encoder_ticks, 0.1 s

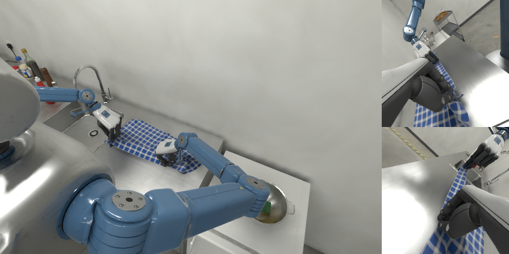R joints 54 34 -86 94 87 -47 -50, 590 -10 81, 2 2 -100, -14 99 1, 0, tips 22 47 176, 34 66 177, 11 68 176, -14 60 80, -31 60 72. L joints 55 70 -81 108 107 -51 -68, 545 323 179, 0 -1 -100, 0 100 -1, 0, tips 23 -50 175, 34 -66 177, 8 -63 174, -14 -61 79, -31 -60 72. Torso joints 636. Camera -10 -437 1149, 63 29 -72, 45 -89 3
2660,2440,1075,3118,3034,1512,1480,0,22,47,176,34,66,177,11,68,176,-14,60,80,-31,60,72,2670,2847,1130,3276,3268,1468,1270,0,23,-50,175,34,-66,177,8,-63,174,-14,-61,79,-31,-60,72,636

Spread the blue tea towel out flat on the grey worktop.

2662,2443,1076,3125,3038,1505,1485,0,25,79,164,29,53,171,7,55,170,-14,60,80,-31,60,72,2670,2854,1131,3284,3268,1468,1272,0,25,-76,165,29,-54,171,7,-54,169,-14,-61,79,-30,-59,72,636
